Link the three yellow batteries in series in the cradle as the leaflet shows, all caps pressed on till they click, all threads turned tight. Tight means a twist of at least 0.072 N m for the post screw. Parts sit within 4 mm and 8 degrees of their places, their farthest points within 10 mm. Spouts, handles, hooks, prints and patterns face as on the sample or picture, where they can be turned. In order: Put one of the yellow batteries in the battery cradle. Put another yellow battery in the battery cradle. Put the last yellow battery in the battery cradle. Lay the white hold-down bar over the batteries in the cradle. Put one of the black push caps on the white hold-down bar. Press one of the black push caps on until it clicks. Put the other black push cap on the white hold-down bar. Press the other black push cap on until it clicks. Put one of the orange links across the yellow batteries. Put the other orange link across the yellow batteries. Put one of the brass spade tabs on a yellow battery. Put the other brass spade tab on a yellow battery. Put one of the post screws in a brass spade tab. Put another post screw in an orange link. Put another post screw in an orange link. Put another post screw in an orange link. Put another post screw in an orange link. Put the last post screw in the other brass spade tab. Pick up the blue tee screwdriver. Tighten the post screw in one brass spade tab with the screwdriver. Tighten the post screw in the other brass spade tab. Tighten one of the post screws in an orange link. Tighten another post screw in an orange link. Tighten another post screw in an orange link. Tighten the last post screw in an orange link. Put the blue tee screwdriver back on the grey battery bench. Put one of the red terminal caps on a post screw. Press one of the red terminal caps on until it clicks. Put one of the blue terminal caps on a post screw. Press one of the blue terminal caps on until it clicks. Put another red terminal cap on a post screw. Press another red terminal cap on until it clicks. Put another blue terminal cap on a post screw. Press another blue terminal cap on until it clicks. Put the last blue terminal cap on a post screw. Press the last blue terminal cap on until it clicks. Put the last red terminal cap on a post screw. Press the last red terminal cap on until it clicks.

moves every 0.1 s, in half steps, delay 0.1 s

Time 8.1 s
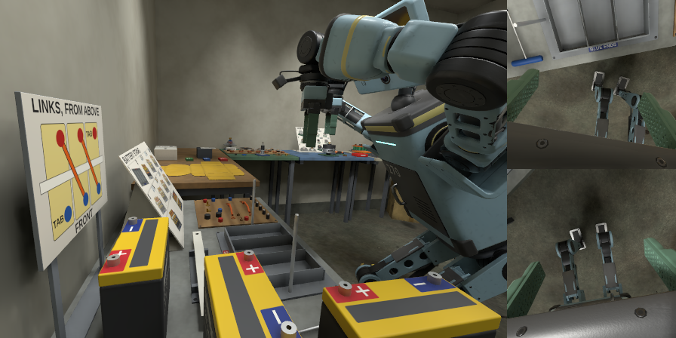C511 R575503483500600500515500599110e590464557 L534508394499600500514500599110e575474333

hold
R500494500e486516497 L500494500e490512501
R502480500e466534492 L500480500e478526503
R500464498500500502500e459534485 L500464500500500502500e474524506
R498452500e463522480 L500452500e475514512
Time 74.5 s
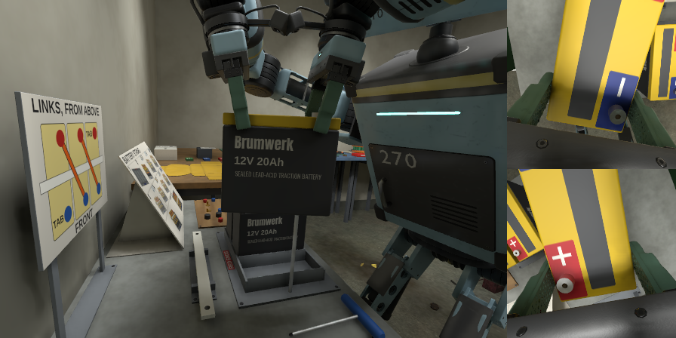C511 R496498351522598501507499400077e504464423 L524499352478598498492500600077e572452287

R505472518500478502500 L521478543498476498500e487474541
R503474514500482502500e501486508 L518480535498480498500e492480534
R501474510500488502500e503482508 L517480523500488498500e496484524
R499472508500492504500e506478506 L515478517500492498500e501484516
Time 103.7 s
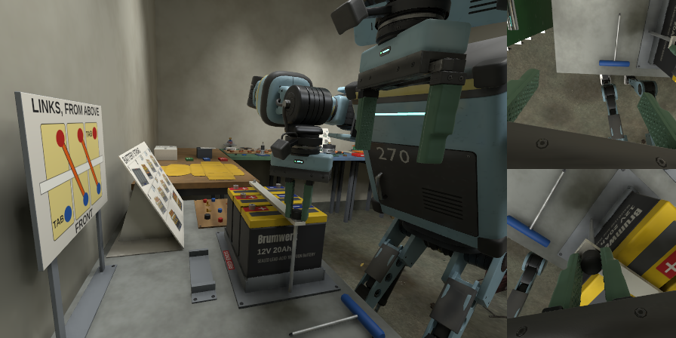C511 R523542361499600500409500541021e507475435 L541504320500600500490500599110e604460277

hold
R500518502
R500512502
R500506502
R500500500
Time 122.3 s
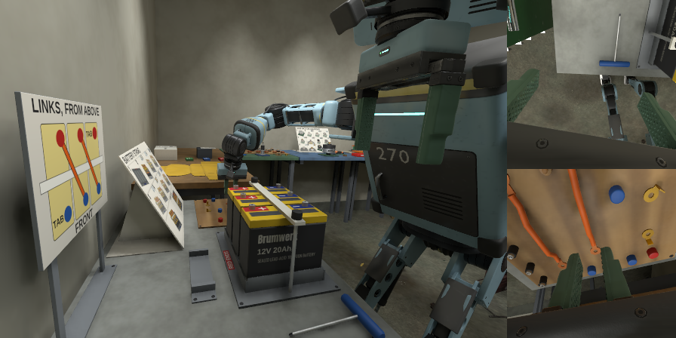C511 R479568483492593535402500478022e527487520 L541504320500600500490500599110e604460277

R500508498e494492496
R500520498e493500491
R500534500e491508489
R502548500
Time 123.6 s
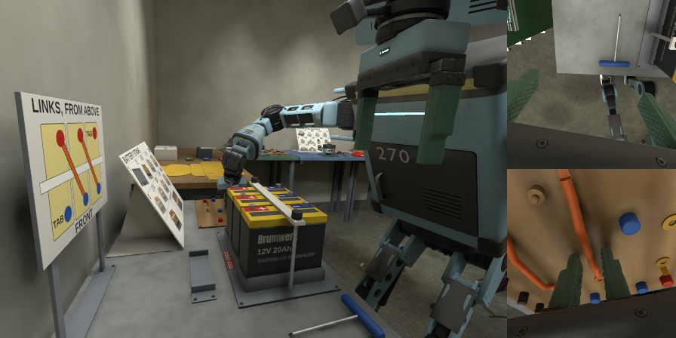C511 R479581483492593535402500479022e523490515 L541504320500600500490500599110e604460277

hold
R500500500
hold
hold
hold
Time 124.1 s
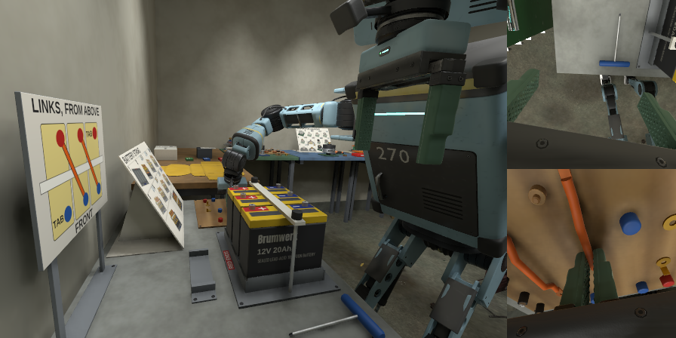C511 R479581483492593535402500479007e523490516 L541504320500600500490500599110e604460277

R500488498
R502472496500502500500
R505450490500506500500
R507430482500510500500
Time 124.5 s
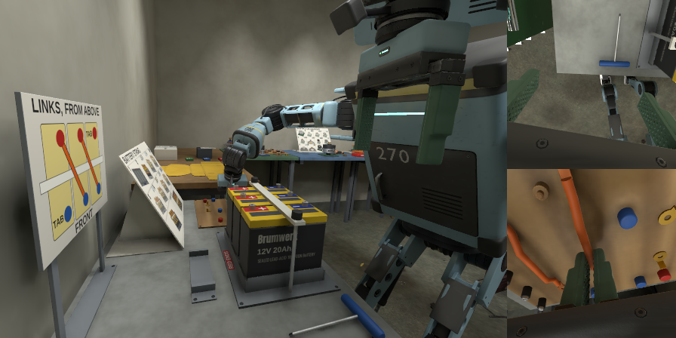C511 R480575482493593535402500480007e524489517 L541504320500600500490500599110e604460277

R512414473500516500500
R514408467500522500500e498472500
R516406463500524498500e491470489
R516404463502522498500e489472487
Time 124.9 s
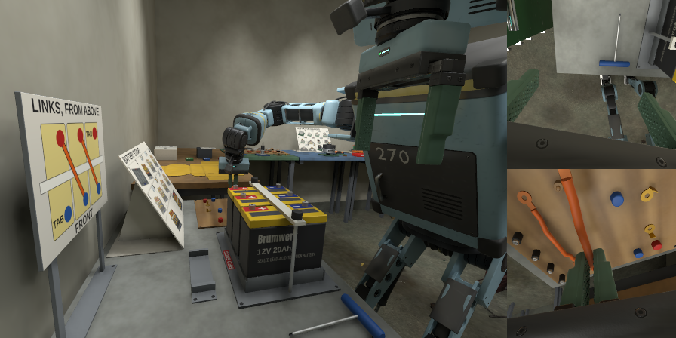C511 R483556475498593536400500495007e524483517 L541504320500600500490500599110e604460277

R517406461502522500500
R517408459500524500500
R519416455500524500500
R523430447500524500500
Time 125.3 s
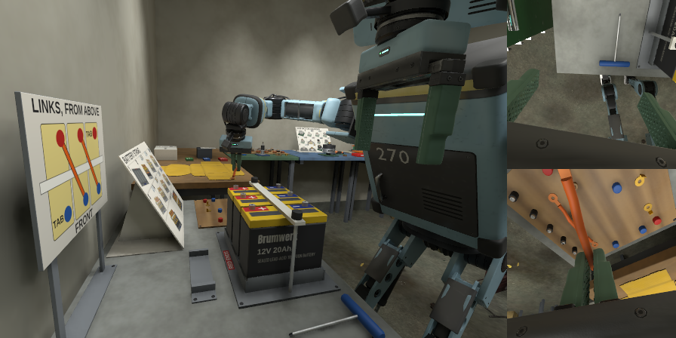C511 R487536465504593536401500512007e521478513 L541504320500600500490500599110e604460277

R528450434500522498500
R533472422500522498500e467476448
R538490412500524500500e464474436
R540498404500524500500
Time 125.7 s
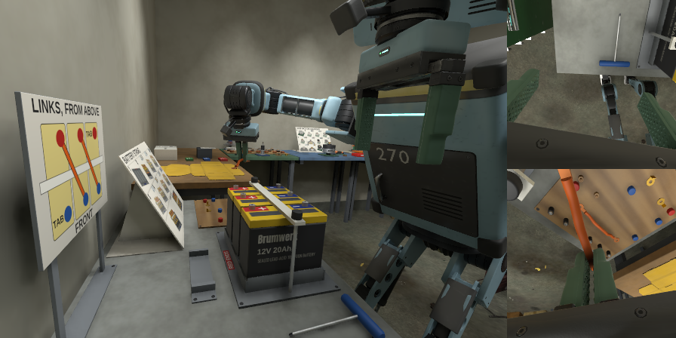C511 R495528449511593535404500530007e514472502 L541504320500600500490500599110e604460277

R540500402498524500500
R540502402498524500500
R540500402498522500500
R540500402500522500500e477488418
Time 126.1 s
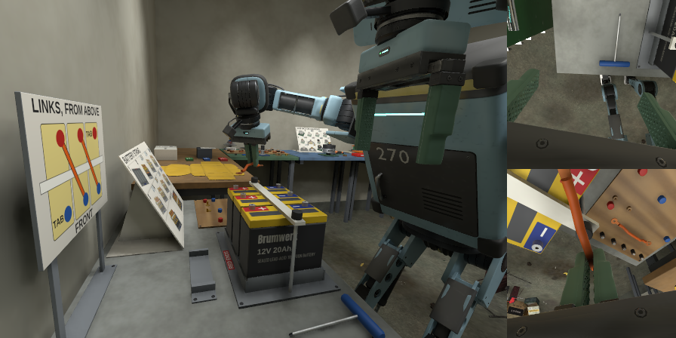C511 R503528427516593532411500546007e507471485 L541504320500600500490500599110e604460277

R540500404500524500500e482490415
R540500402498524500500e485496419
R540506408498522498500e489500423
R536510416498520500500e493502427
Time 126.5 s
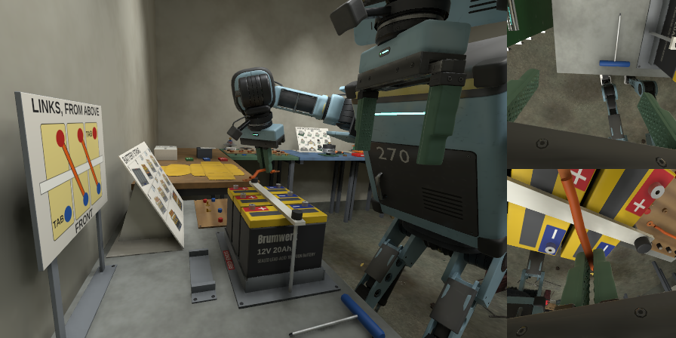C511 R512528406522593529420500561007e504469467 L541504320500600500490500599110e604460277

R526520438500516500500e496506444
R517524457500510500500
R509524479
R504522494498502500500
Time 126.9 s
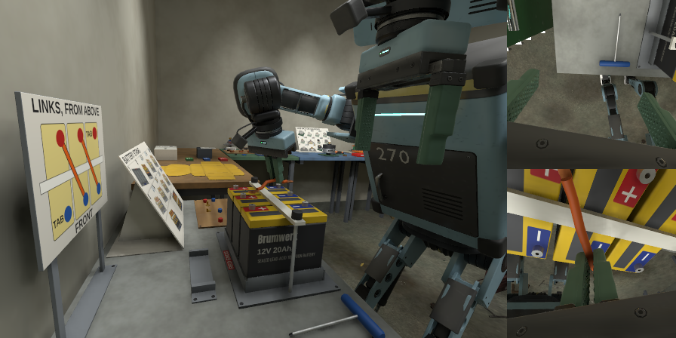C511 R517533396524593527426500567007e504471457 L541504320500600500490500599110e604460277

R500514500
hold
hold
hold
R500506500
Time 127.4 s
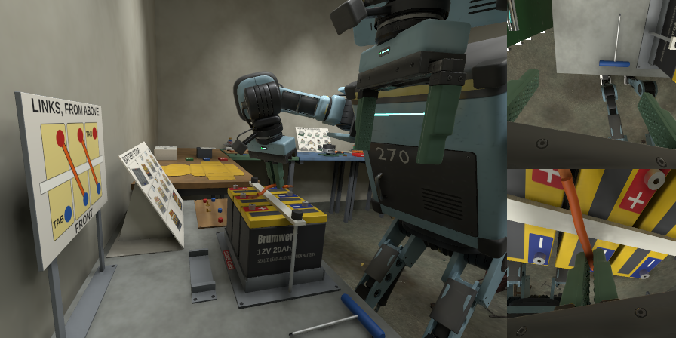C511 R517535396524593527426500567007e503472458 L541504320500600500490500599110e604460277

R500512500
R500514500
R500512498500498502500
R500508498
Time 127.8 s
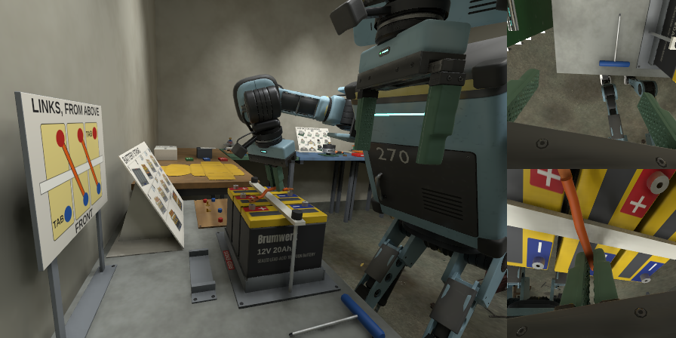C511 R517537396524593527426500567007e503474457 L541504320500600500490500599110e604460277

hold
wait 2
R500502502
R502504502500502498500
hold
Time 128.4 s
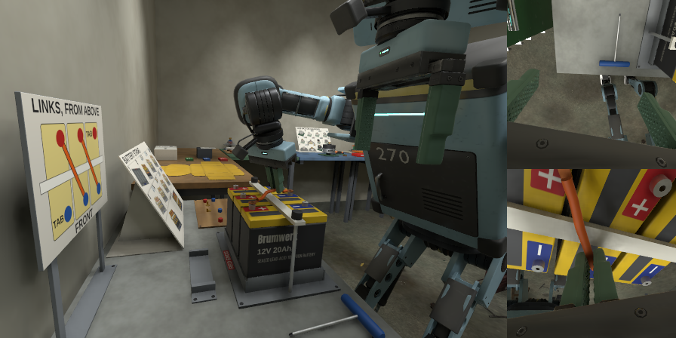C511 R517538396524593527426500567007e503474457 L541504320500600500490500599110e604460277

hold
hold
R498500500
R498500500500498502500
hold
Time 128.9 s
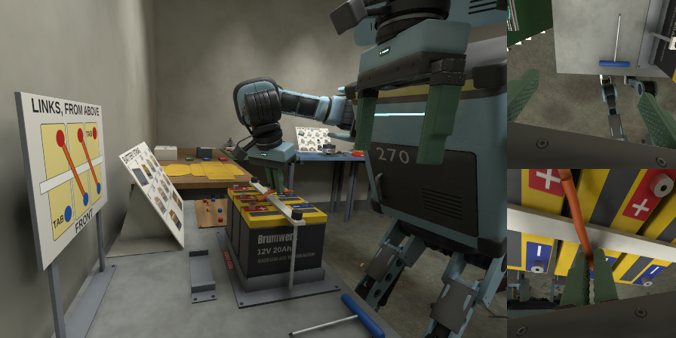C511 R517538396524593527426500567007e503474457 L541504320500600500490500599110e604460277

hold
R500502500
hold
R500502500
hold
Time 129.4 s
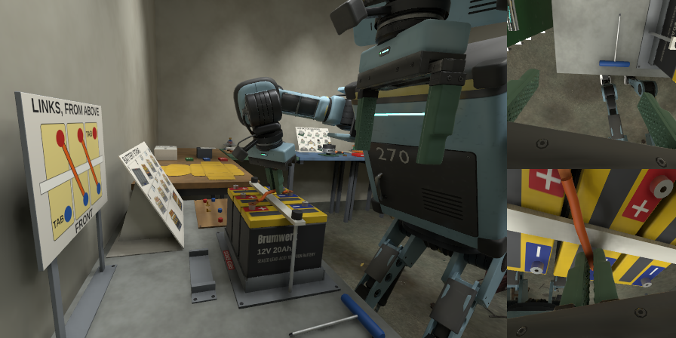C511 R517539396524593527425500567007e503474457 L541504320500600500490500599110e604460277

hold
R500502500500500500510
hold
hold
hold
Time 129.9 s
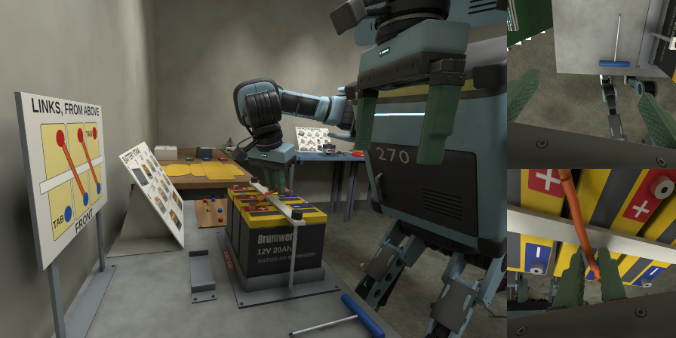C511 R517539396524593527425500567017e503475457 L541504320500600500490500599110e604460277

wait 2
R500488500
R500476506
R494468524500494500500
R489468543500488500505
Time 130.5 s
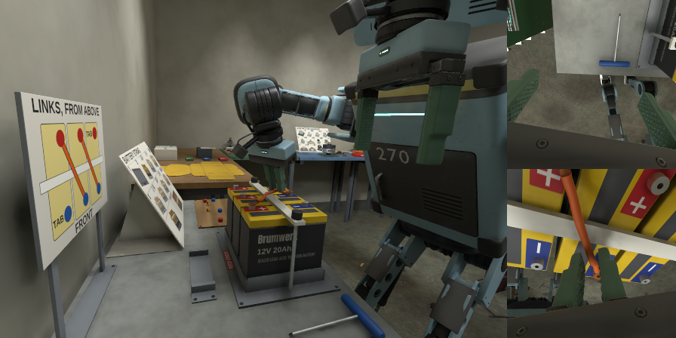C511 R517536397523593527425500566017e503472459 L541504320500600500490500599110e604460277

R486476567500482500500e504482560
R480486589500478500500e509486577
R477494601500474500500
R477498603500472500500
